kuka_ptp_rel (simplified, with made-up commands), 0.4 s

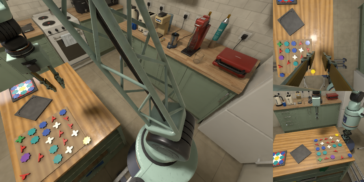R joints -21 27 114 -1 39 32, 652 234 312, 1 -1 -100, -18 -98 1, 36. Torso joints 262. Base. Camera 33 160 821, 43 -40 -81, -68 -73 0

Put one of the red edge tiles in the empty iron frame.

PTP_REL {A1 -7.09, A2 3.18, A3 3.06, A4 -0.43, A5 -6.42, A6 9.92}
